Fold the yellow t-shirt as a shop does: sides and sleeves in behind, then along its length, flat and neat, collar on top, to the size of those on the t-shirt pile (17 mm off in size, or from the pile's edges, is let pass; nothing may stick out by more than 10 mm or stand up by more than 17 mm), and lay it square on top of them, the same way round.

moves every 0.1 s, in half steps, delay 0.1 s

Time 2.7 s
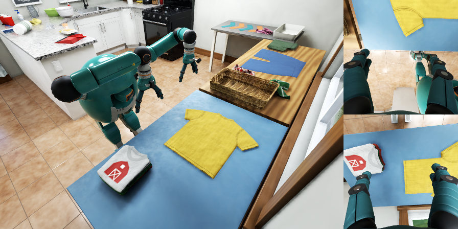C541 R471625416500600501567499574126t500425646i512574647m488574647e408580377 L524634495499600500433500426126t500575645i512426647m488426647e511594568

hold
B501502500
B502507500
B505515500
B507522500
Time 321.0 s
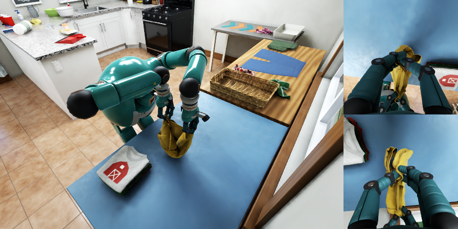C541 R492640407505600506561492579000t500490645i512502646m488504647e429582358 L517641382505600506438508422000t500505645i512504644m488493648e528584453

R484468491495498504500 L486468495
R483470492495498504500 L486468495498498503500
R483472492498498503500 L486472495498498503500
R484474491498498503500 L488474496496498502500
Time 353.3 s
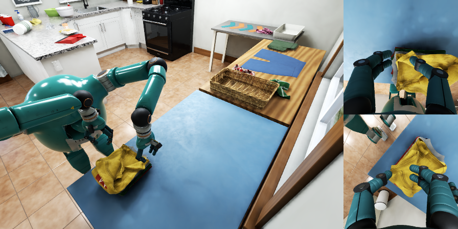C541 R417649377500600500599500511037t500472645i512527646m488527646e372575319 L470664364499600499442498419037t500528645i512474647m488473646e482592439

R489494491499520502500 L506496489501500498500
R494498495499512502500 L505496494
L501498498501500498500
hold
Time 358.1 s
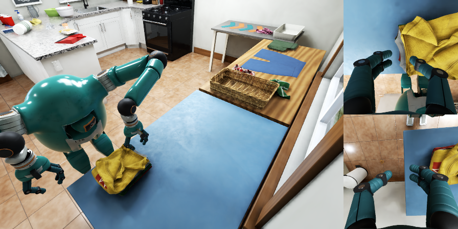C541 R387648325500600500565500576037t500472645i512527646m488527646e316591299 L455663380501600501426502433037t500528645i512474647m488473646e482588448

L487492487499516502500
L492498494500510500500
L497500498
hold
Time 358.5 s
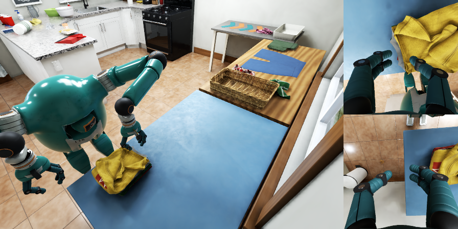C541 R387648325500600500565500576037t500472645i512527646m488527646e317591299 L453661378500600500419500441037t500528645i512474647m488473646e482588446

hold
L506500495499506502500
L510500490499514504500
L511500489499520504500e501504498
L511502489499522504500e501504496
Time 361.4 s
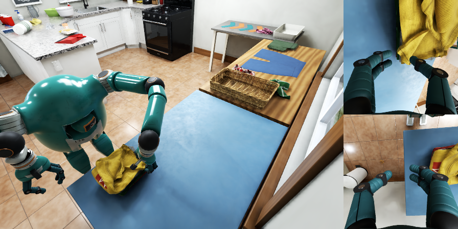C541 R387648325500600500565500576037t500472645i512527646m488527646e317591299 L465671358476595521428468561037t500528645i512474647m488473646e479608421

L501532498502512501500
L501540498
L500528500
hold
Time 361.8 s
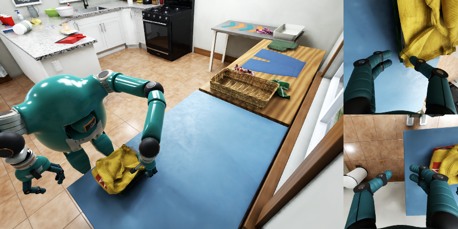C541 R387648325500600500565500576037t500472645i512527646m488527646e316591299 L465678357476594525434466567037t500528645i512474647m488473646e478612418

L500500500
hold
L500502500500498503500t500497500i500504500m500503500
L496502499508494509500t500496500i500505500m500504500
L488504499515490517500m500504500
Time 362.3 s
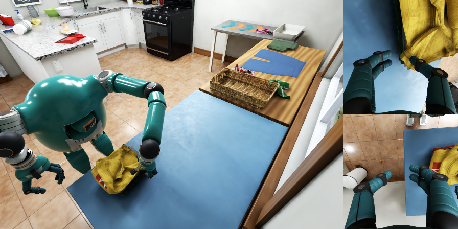C541 R387648325500600500565500576037t500472645i512527646m488527646e316591299 L465679357476594525434465567037t500528645i512474647m488473646e478613418

L486504499517492518500t500496500i500505500m500504500
L487504500515496514500t500496500i500505500m500504500
L492498501t500496500i500505500m500504500
L493496502t500496500i500505500m500504500
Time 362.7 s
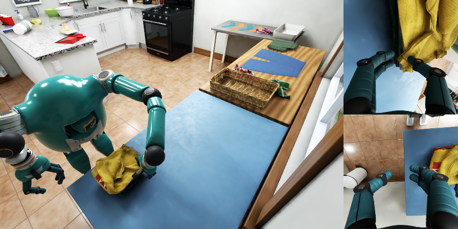C541 R387648325500600500565500576037t500472645i512527646m488527646e317591299 L462679357464587533436451559026t500523645i512480647m488478646e475617412

L496492502492500491500t500496500i500505500m500504500
L498490503483502482500t500496500i500505500m500504500e520466533
L496486505477502477500t500496500i500505500m500504500e524458544
L495486506477500475500t500496500i500505500m500504500e522458547
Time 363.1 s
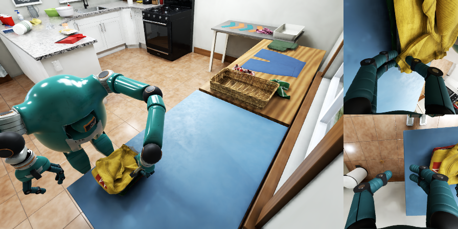C541 R387648325500600500565500576037t500472645i512527646m488527646e317591299 L461678358469591529433458561017t500518645i512486647m488483646e477614416

L495486506477500475500t500496500i500505500m500504500
L495488506477500477500t500496500i500505500m500504500
L494492505480500480500t500496500i500505500m500504500
L494496505482500484500t500496501i500505500m500504501
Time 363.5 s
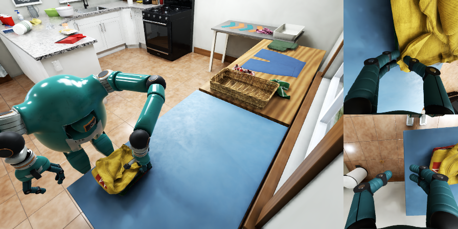C541 R387648325500600500565500576037t500472645i512527646m488527646e316591299 L460676359487598513428482567007t500513645i512491647m488487646e481606425

L496498502490500490500t500496501i500505500m500504501
Lt500496500i500505500m500505500
L500500500500500500500t500494500i500505500m500506500
Lt500494499m500506499
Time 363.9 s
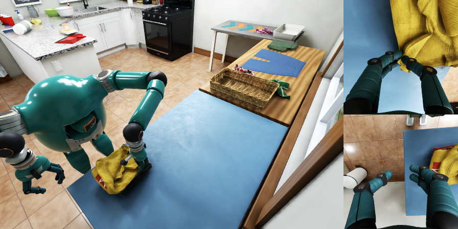C541 R387648325500600500565500576037t500472645i512527646m488527646e316591299 L460675359495600505427493568000t500509646i512495647m488491647e482604429

Lt500493500m500506500
Lt500496498i500505498m500502499
Lt500487493i500513494m500509495
Lt500477487i500520490m500517491
L502498501t500471483i500525487m500522489
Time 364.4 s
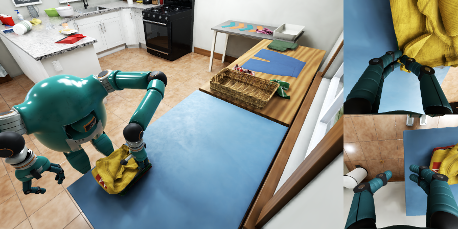C541 R387648325500600500565500576037t500472645i512527646m488527646e316591299 L460675359495600505427493568000t500508647i512495648m488495647e482604429

L501492506498500499500m500519490
L498484509495502496500
L496482512495502494500
L496482515495502494500i500524486
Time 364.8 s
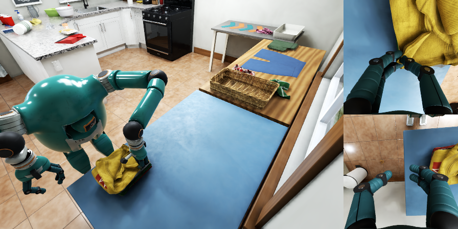C541 R387648325500600500565500576037t500472645i512527646m488527646e317591299 L460673360496600503427495568000t500506646i512495648m488501645e482603430

L497484518495502494500
L495486519494502495500
L494490521494502495500t500474484
L495492524493504492500
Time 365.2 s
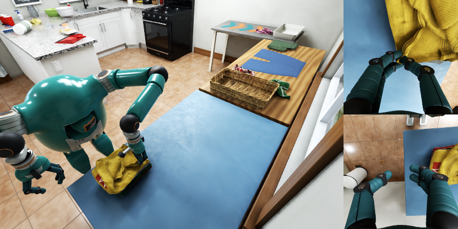C541 R387648325500600500565500576037t500472645i512527646m488527646e316591299 L459670364501600499428501569000t500506646i512495648m488501645e483600435

L493494525493504492500
L492496527493504492500e504484531
L492500524493504492500
L493504522493506492500
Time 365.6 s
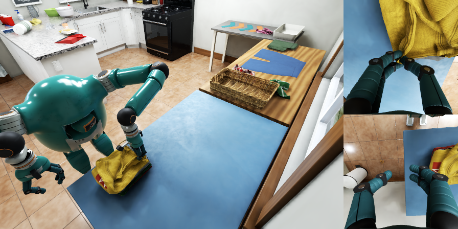C541 R387648325500600500565500576037t500472645i512527646m488527646e316591299 L458669369506600494430509571000t500506646i512495648m488501645e484597441

L494508521492506494500
L494512518492504494500
L492514517492504494500
L493514515492504494500
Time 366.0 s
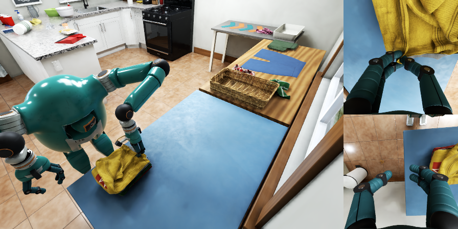C541 R387648325500600500565500576037t500472645i512527646m488527646e316591299 L457670373511599488433517573000t500506646i512495648m488501645e485597446

L495516514494504495500
L496518512496504495500
L496518509496502495500
L496516505495502496500
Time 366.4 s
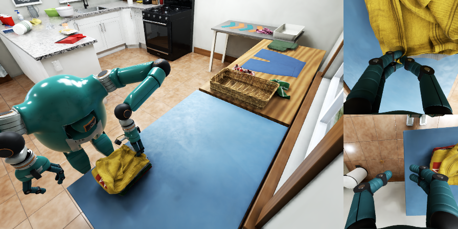C541 R387648325500600500565500576037t500472645i512527646m488527646e316591299 L455673376515597483436523574000t500506646i512495648m488501645e486598448

L498510503
hold
hold
hold
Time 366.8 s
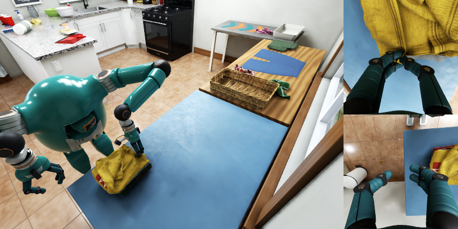C541 R387648325500600500565500576037t500472645i512527646m488527646e316591299 L455676377517597480437526574000t500506646i512495648m488501645e486599449

hold
L498500503505498504500t500476485i500522488m500513492
L495500504510496507500t500491493i500508494m500500498
L495500504513498510500t500512499i500487498m500487501
L496502505511500511500t500521500i500484498m500472502
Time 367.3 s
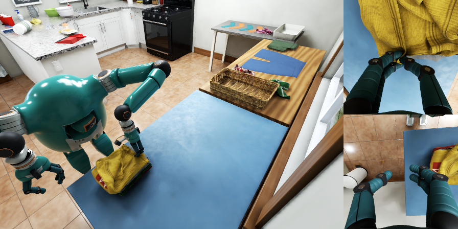C541 R387648325500600500565500576037t500472645i512527646m488527646e316591299 L454676378512598486435518574000t500506644i512494647m488500643e486599448

L495504506511500511500t500525501i500478499m500470503
L494504508511500511500i500483500e498498493
L492502507510500507500t500507500i500490500m500491500
L491502508508500506500t500501500i500496501m500498500
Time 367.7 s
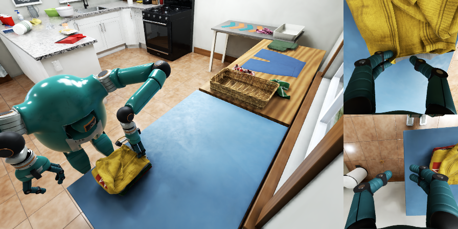C541 R387648325500600500565500576037t500472645i512527646m488527646e317591299 L453676379505600493434508575039t500529645i512474646m488472646e486599447

L491504508508500506500m500501500
L494504508508500506500t500499500
L492504507
L492506507503500502500
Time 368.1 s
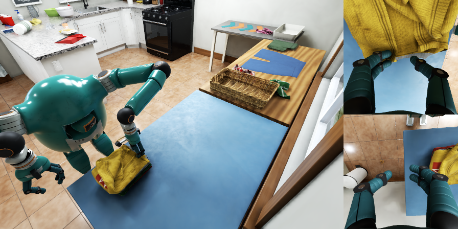C541 R387648325500600500565500576037t500472645i512527646m488527646e317591299 L451677381501600499434501575040t500529645i512472647m488472646e486600446

L492506507
L496502505
L498488503502498501500
L500474500500496500500i500501500
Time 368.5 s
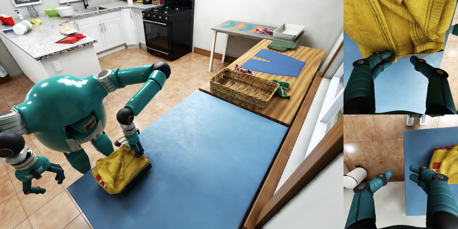C541 R387648325500600500565500576037t500472645i512527646m488527646e316591299 L450678382500600500434500575040t500529645i512472647m488472646e486600446

L498468499498496499500
L496466499498494499500
L488464496498492499500
L480462493498492499500
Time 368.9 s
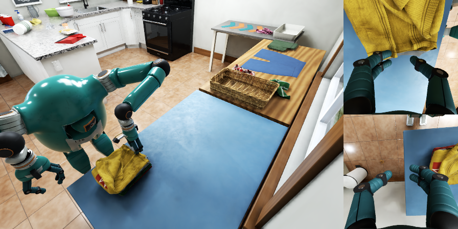C541 R387648325500600500565500576037t500472645i512527646m488527646e316591299 L449670382501600499431501572039t500529645i512473647m488472646e485597447

L472464491497490498500e487470485
L464464488495490496500
L460472487497490498500
L460482487498490499500
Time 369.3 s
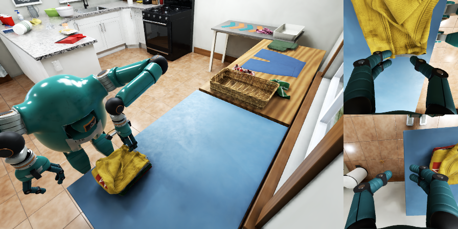C541 R387648325500600500565500576037t500472645i512527646m488527646e317591299 L443663380503600497426504567039t500529645i512473647m488472646e483592444

L461488485498492499500
L461492482498494499500
L459494481498494499500
L459494481498494499500
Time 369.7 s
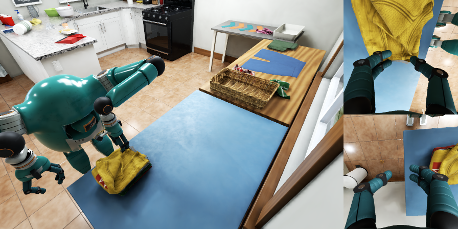C541 R387648325500600500565500576037t500472645i512527646m488527646e317591299 L434660376505600496422506563039t500529645i512473647m488472646e480589436

L459494478498494499500
L459496478498494499500e476488459
L459498478498494499500e473486459
L459498478498496499500e472486461
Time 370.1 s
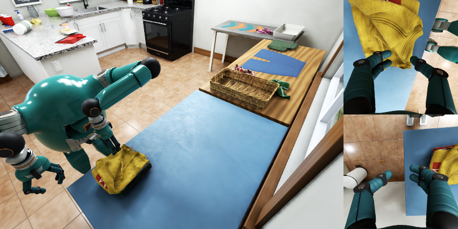C541 R387648325500600500565500576037t500472645i512527646m488527646e317591299 L425659372506600496420507559039t500529645i512473647m488472646e475587427

L460498480498496499500
L463498479500496500500
L466498482500496500500
L469500484498496499500
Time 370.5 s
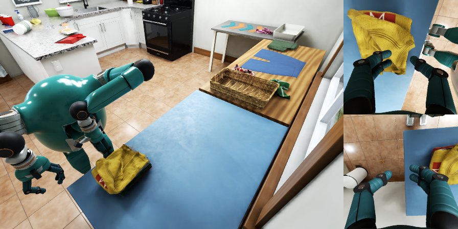C541 R387648325500600500565500576037t500472645i512527646m488527646e317591299 L417659367507600496418508557039t500529645i512473647m488472646e469585419

L482500491
hold
hold
hold
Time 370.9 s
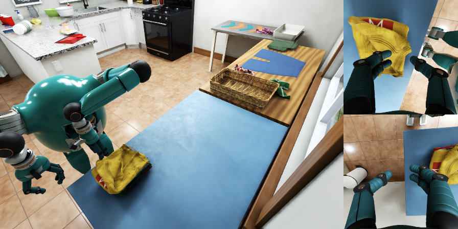C541 R387648325500600500565500576037t500472645i512527646m488527646e317591299 L413659366508600495417509555039t500529645i512473647m488472646e466584415

L498506499
L494512498500498500500
L491516498
L491518498500498500500
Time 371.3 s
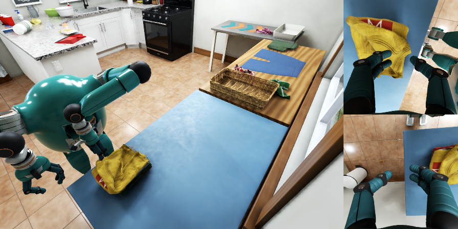C541 R387648325500600500565500576037t500472645i512527646m488527646e316591299 L413661365508600495417509555039t500529645i512473647m488472646e466585414

L491518498498498499500
L491518498
L491518498500498500500
L491518498500498500500
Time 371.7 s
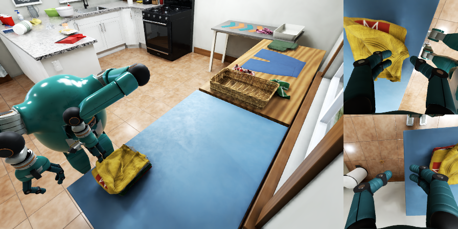C541 R387648325500600500565500576037t500472645i512527646m488527646e316591299 L411664365508600495416510554039t500529645i512473647m488472646e465586412

L491516498498498499500
L493514500
L496508499
hold
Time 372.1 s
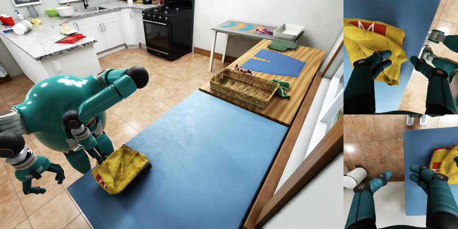C541 R387648325500600500565500576037t500472645i512527646m488527646e316591299 L409668365509599494416511552039t500529645i512473647m488472646e464588409

hold
L500504500498500499500
L501510498496500495500
L500514497496500492500e484494488
L500514497494500491500e483488489
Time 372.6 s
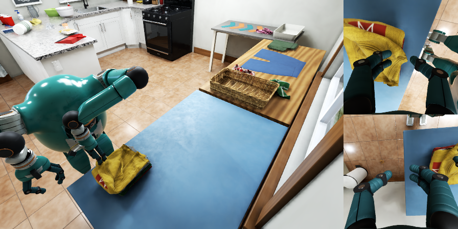C541 R387648325500600500565500576037t500472645i512527646m488527646e316591299 L409669365511599493416513552039t500529645i512473647m488472646e463588409

L498516499494500491500e486492489
L500516500493500492500
L500514500493500492500
L500512497495500494500
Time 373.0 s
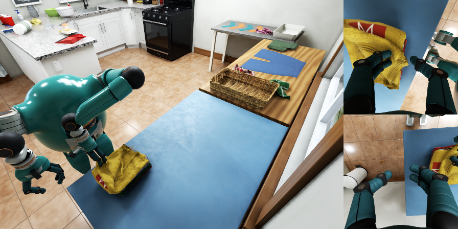C541 R387648325500600500565500576037t500472645i512527646m488527646e316591299 L409672364517598489417520552039t500529645i512473647m488472646e460587406

hold
hold
hold
L503500500500500497500t500497500i500503500m500502500
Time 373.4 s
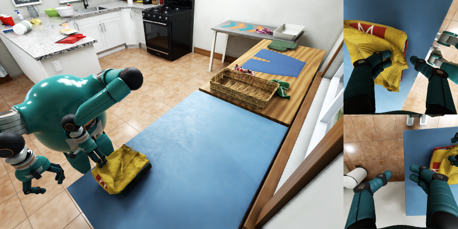C541 R387648325500600500565500576037t500472645i512527646m488527646e317591299 L409674364520597487417524551039t500529645i512473647m488472646e459587405

L504500498498500496500t500495500i500506500m500505500
L504500498498500496500t500495500
L504498498t500495500i500506500m500505500
L504498498500500497500t500495500i500506500m500505500
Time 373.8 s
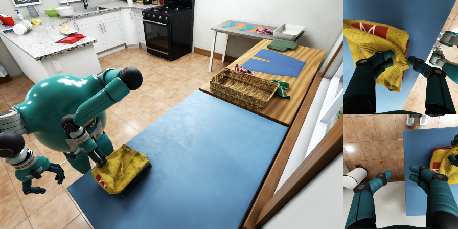C541 R387648325500600500565500576037t500472645i512527646m488527646e317591299 L410674364522596486418526551030t500524645i512478647m488476646e458586404

L505498496t500495500i500506500
L504498495498500499500t500495500i500506500m500505500
L505498496t500495500i500506500m500504500
L504498498t500495500i500506500m500504500
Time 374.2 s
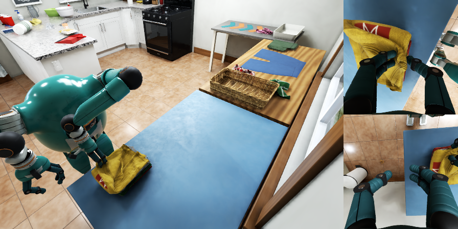C541 R387648325500600500565500576037t500472645i512527646m488527646e317591299 L411673363524596486418528551019t500519645i512484647m488481646e458586405

L504498498502500501500t500495500i500506499m500505500
L505498496t500495500i500506499
L505498496500500503500t500495500i500506500m500505500
Lt500495500i500505500m500505500
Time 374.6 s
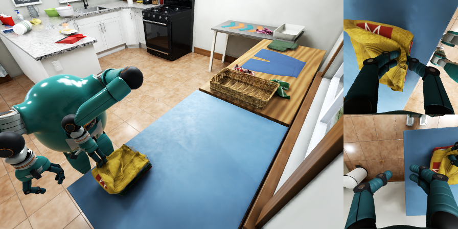C541 R387648325500600500565500576037t500472645i512527646m488527646e316591299 L412673362523596486418527551009t500514646i512490647m488486647e459586405

L503500500t500495500i500505500m500505500
Lt500494500i500506500m500505500
Lt500494500i500507500m500506500
Lt500493499i500508499m500506500
